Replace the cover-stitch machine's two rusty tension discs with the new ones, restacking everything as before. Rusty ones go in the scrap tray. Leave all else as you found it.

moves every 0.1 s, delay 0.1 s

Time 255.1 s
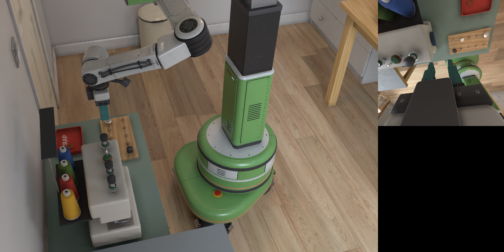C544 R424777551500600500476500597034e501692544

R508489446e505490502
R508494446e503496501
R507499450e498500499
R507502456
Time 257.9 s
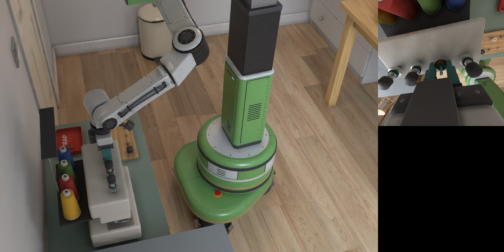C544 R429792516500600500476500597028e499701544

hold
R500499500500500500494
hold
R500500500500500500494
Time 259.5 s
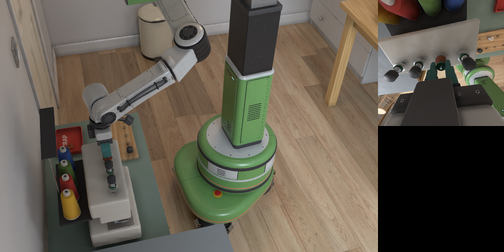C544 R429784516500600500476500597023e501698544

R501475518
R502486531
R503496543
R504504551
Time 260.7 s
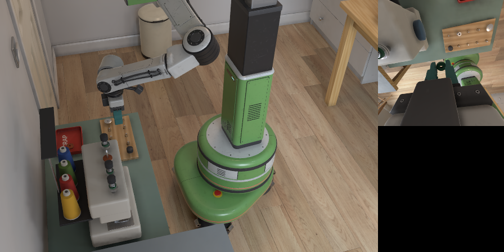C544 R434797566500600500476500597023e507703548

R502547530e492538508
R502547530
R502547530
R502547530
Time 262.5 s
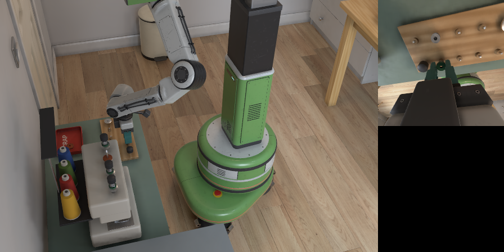C544 R436846590500600500476500597023e498740561

R500507500
R500506500
hold
hold
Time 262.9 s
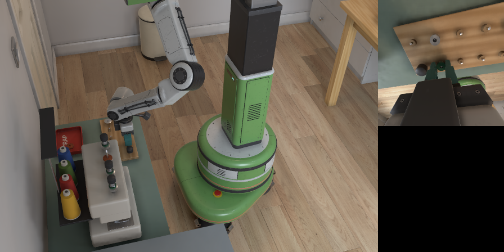C544 R435849590500600500476500597023e497742562

hold
R500500500500500500510
R500500500500500500509
hold
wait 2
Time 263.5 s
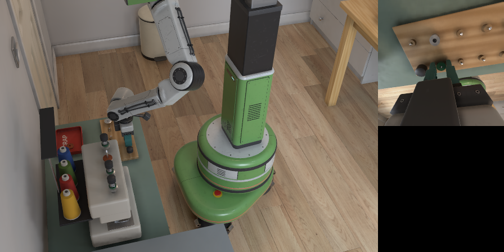C544 R435850590500600500476500597031e497742562

hold
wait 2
R500494500500500500510
R500486500
R500473499
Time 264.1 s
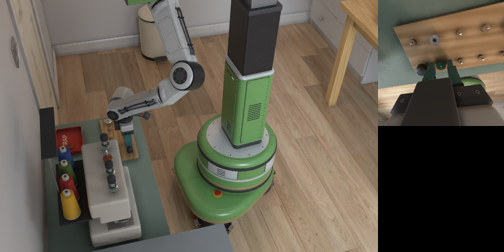C544 R435848590500600500476500597032e497742562

R500462497
R500453493
R499448489
R499446485
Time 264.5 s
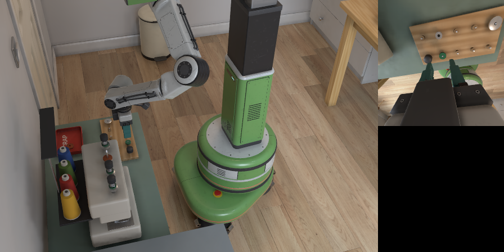C544 R435831588500600500476500597042e500733558

R499447481
R498449476
R498451472
R498453469
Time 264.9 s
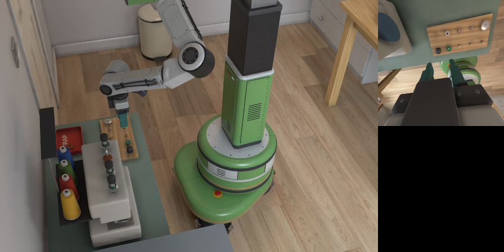C544 R435809579500600500476500597042e504718551

R497454466
R497456464
R497458461
R497462458
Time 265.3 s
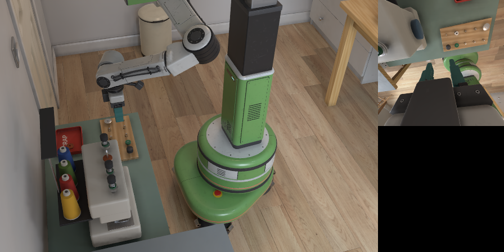C544 R434789565500600500476500597042e507701548

R497466454
R496472451
R496478448
R496485446
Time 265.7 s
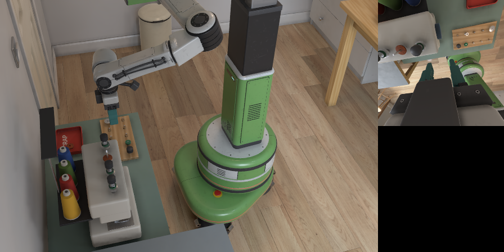C544 R432776545500600500476500597042e509689548

R496490446
R496496450
R497501456e488502494
R498509469
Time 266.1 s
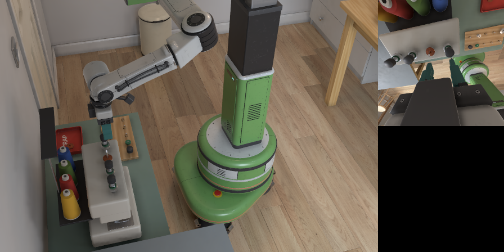C544 R430773523500600501476499597042e506689546

R499517481
R499519492
R500515498
R501508500
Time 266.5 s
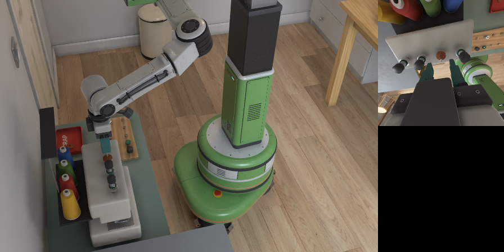C544 R429779516500600500476500597042e502693544

hold
R500500500
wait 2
R499505501
R499512501
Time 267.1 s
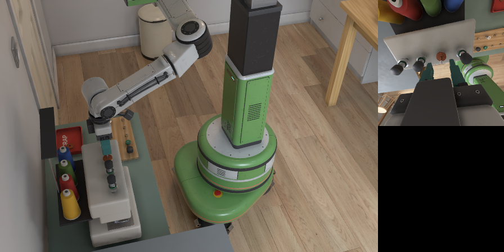C544 R430780516500600500476500597042e502694544

R499521501e495511500
R500527500e494513500
R500525500
R500518500
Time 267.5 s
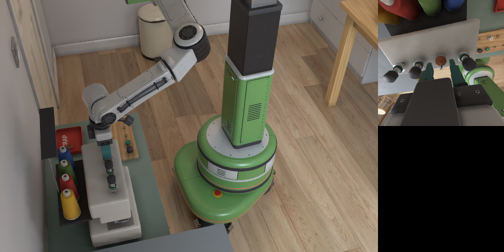C544 R429788516500600500476500597042e500698544

R501507500
R500502501
hold
hold
hold
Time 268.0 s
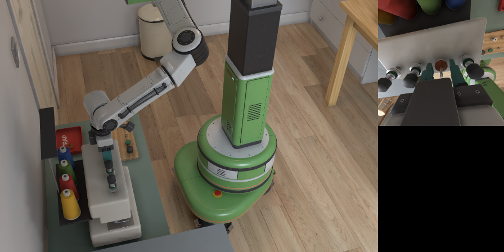C544 R429793516500600500476500597042e499701545

R500499500500500500494
hold
R500500500500500500494
hold
R500500500500500500494
R501499500500500500494
hold
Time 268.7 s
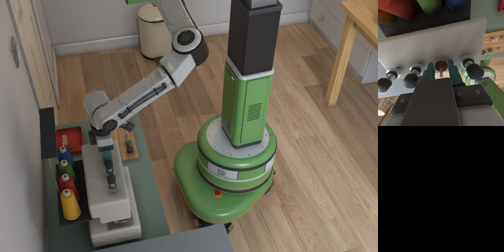C544 R429793516500600500476500597036e499701545

R500499500500500500494
R500500500500500500494
hold
R500500501500500500494
hold
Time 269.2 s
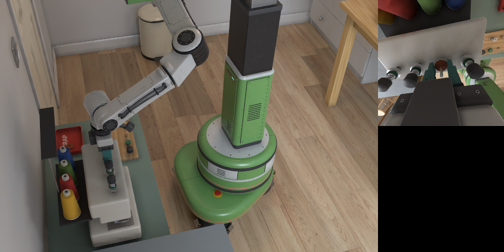C544 R429793516500600500476500597032e499701545

hold
hold
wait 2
R500494500
R500486500
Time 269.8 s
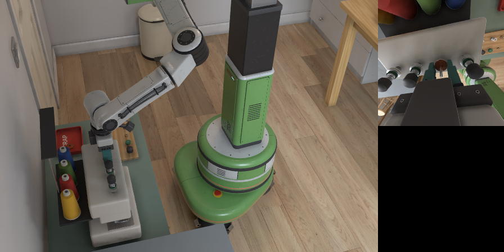C544 R429793516500600500476500597031e499701545

R500474500
R500466501e507478500
R499465506e506477500
R497472513e504481500
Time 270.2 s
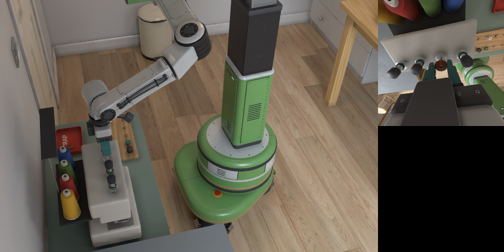C544 R429781516500600500476500597031e501696544

R493483526e502488500
R490493538e501494500
R487500547e498499499
R484504551e493503497
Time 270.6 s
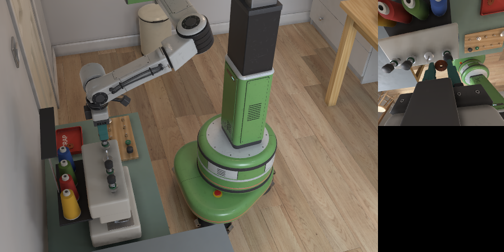C544 R426775529500600500476500597031e502690545

R481509551e485506494
R478513550e478511492
R476517548e472518492
R474521545e467522492
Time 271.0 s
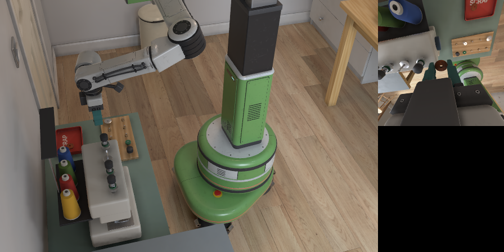C544 R418780550500600500476500597031e496692542

R472526540e462525493
R471530537
R470532534
R469534532
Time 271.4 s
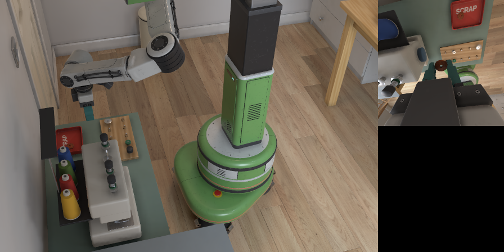C544 R406792567501600500476500597031e481703540

R469534531
R469534530500501501500
R469535530e459528512
R469535531
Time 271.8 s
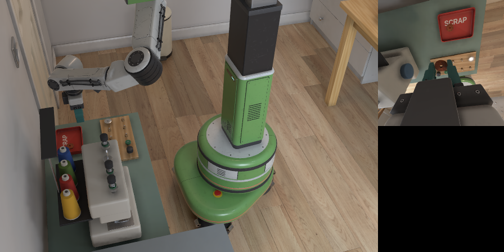C544 R393807581500600500477500597031e463717543

R469534531
R470534530
R470534529
R472535528
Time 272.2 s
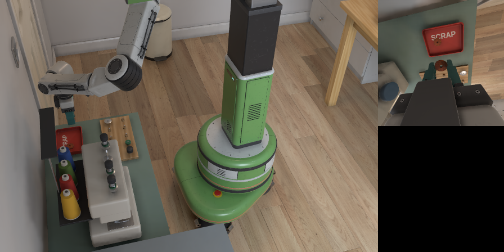C544 R380822594500600500477500597031e446730551

R479535521
R488534512e483517519
R495526505
R499517501
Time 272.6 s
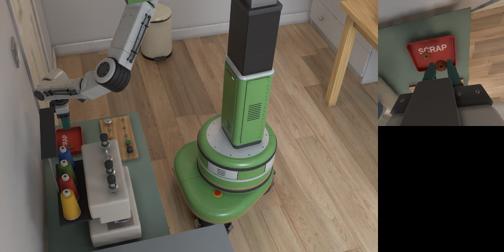C544 R372837602500600500477500597031e435740561

R500508500
hold
hold
hold
hold
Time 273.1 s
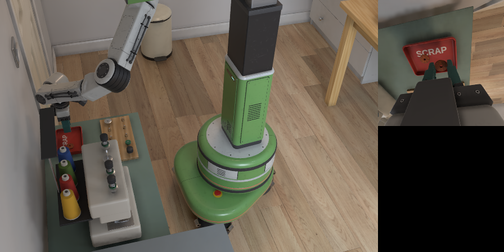C544 R372840602500600500477500597031e434742563

R500503500
R500507500
R500510500
R500511500
R501512500
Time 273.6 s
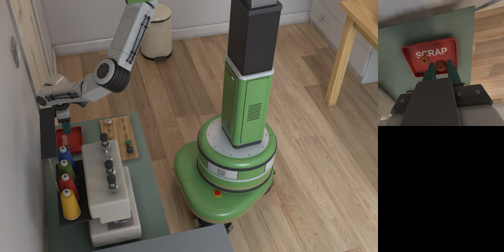C544 R372842602500600500477500597031e434743564

R501513500
R500516500
R500519500
R500516500
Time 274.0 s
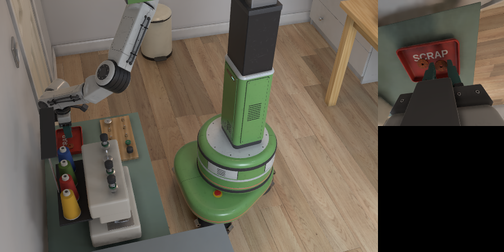C544 R372848602500600500477500597031e433746567

R500510500
R500504500
hold
hold
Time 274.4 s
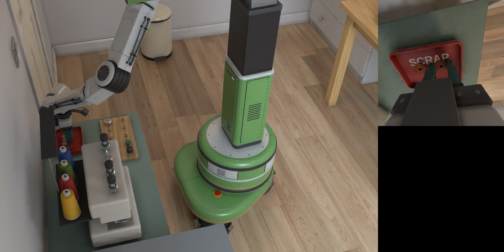C544 R372853602500600500477500597031e433748570

R500500500500500500510
R500500500500500500509
hold
hold
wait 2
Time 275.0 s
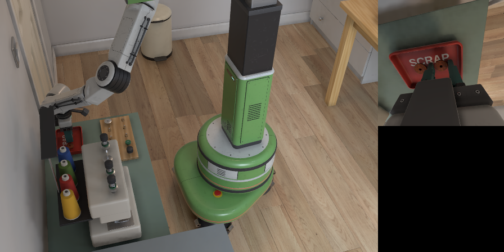C544 R372853602500600500477500597039e433748570

hold
hold
R500494500
R501487500e499492492
R504479502
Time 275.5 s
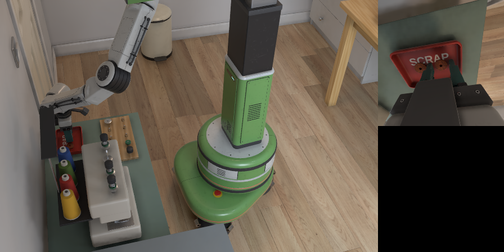C544 R372852602500600500477500597040e433748569

R509474505
R519477511
R530484516
R539489522
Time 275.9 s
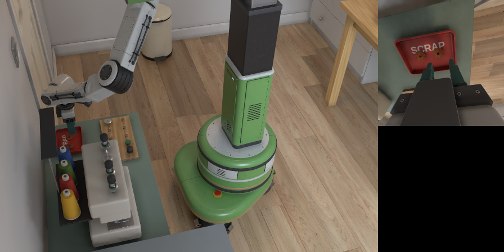C544 R378843605500600500477500597040e436744564

R545491525e521499492
R548491527
R547491526500499499500
R542493523
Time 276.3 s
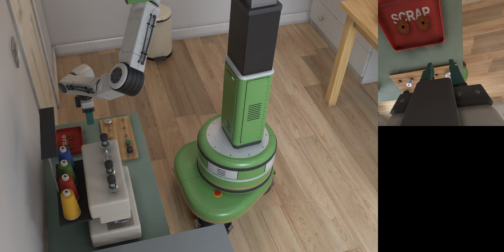C544 R397838615499600500477500597040e446743560

R535497519
R524506513
R514514508
R507516504
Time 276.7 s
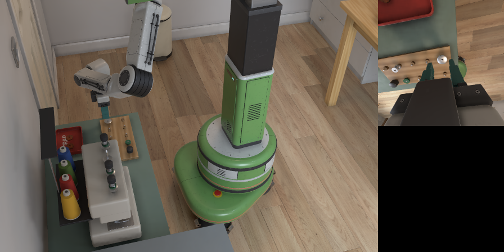C544 R410839622500600500476500597040e453745560

R503514501
R500508500
hold
hold
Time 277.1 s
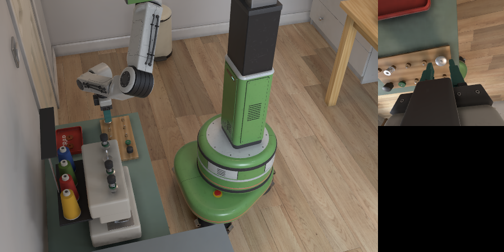C544 R411844623500600500476500597040e454748562

R500500500
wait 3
R500505500
R500511500
R500513500
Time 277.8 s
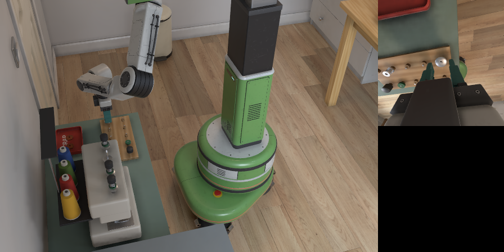C544 R411845623500600500476500597040e454748562

R500512499
R500507500
hold
hold
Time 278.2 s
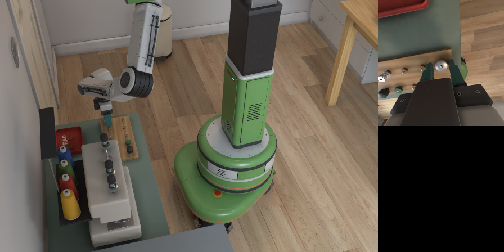C544 R411850623500600500476500597040e453750564

hold
R500500500500500500494
hold
R500500500500500500494
hold
R500499500500500500494
hold
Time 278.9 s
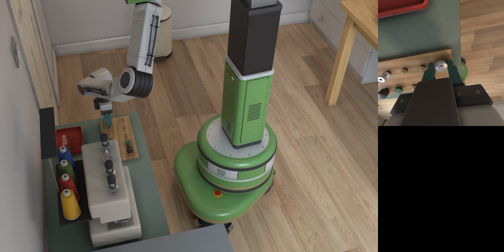C544 R411850623500600500476500597034e453750564

R500500500500500500494
hold
R500500500500500500494
hold
R500500500500500500494
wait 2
Re504502502
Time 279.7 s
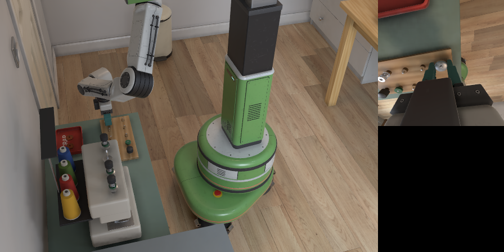C544 R411850622500600500476500597031e453750564

Re515508506
Re523513510
Re526514513
Re525514515
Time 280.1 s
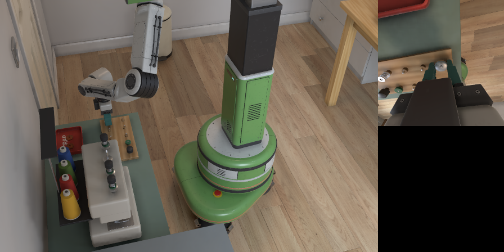C544 R411850622500600500476500597031e459753566

Re520511513
hold
hold
R500499500
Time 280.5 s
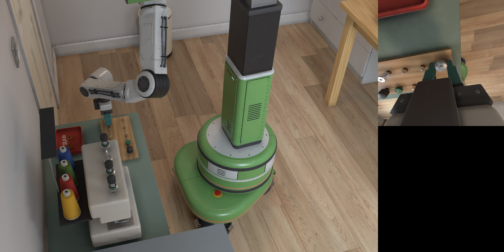C544 R411850623500600500476500597031e467757571

R500494500
R501487500
R501475496
R502465490
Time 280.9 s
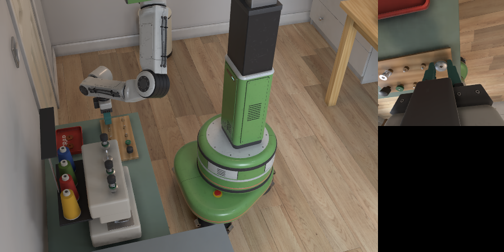C544 R411847623500600500476500597031e467756570

R504460479
R505458470
R507459464500500500500
R507460462
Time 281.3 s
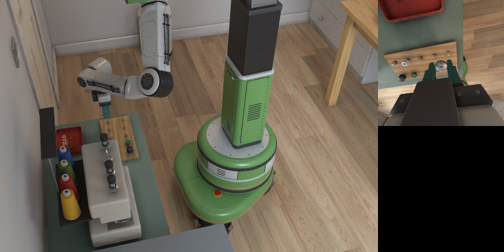C544 R412831614500600500476500597031e471747561

R507460461
R507460461
R507460462
R507460462
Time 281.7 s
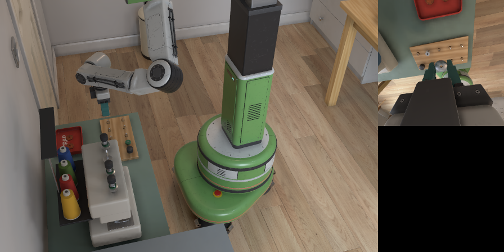C544 R415813598500600500476500597031e480732551

R507460462
R507460462
R507461461
R507462460
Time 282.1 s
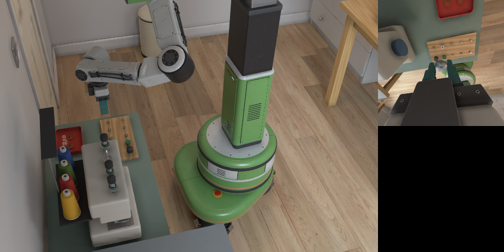C544 R418796582500600500476500597031e489716545

R507465458
R508468456
R509473452
R509478450
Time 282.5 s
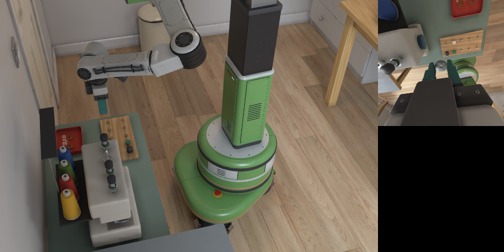C544 R421781564500600500476500597031e499701544

R509483448
R510487447
R510492446
R510496447e501495500
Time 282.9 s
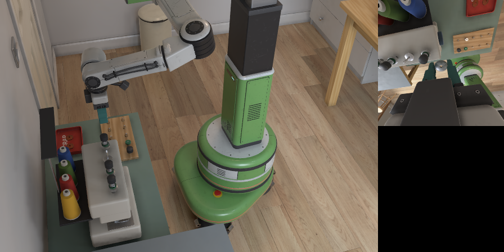C544 R425773542500600501476499597031e505694546

R509500451e499497499
R508502457e495502498
R506510470e494506498
R503517483
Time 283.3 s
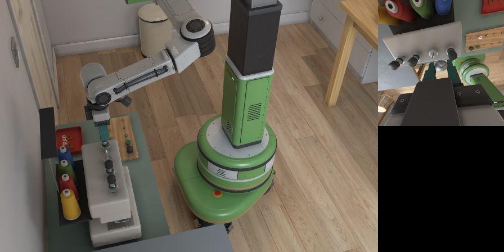C544 R429773521500600501476499597031e504694546

R501518493
R500515498
R500509500
hold
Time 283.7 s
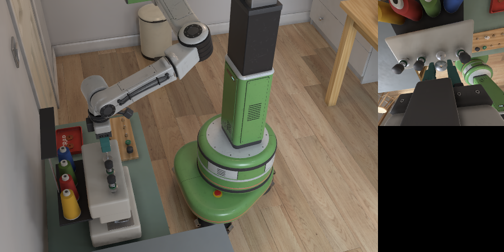C544 R429780516500600500476500597031e503698546

hold
R500499501
hold
hold
hold
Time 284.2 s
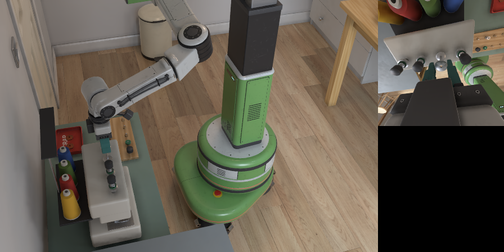C544 R429780516500600500476500597031e503698546

R501502500
R501505499
R500507499
R500508500
R500510501
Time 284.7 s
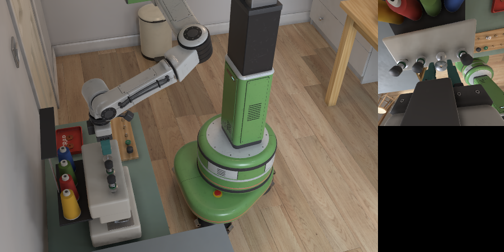C544 R429782516500600500476500597031e503699546

R500513501
R500517500
R500519500
R500516500
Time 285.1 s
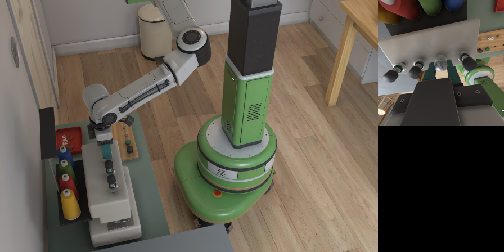C544 R429788516500600500476500597031e502703546

R500511500
R500506500
hold
hold
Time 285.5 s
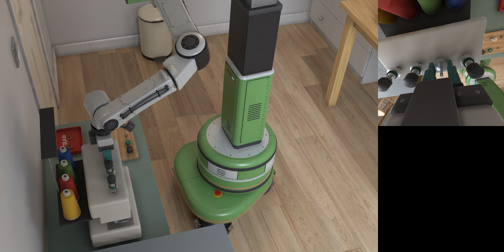C544 R429793516500600500476500597031e501707546

hold
R500500501500500500510
R500500501500500500509
hold
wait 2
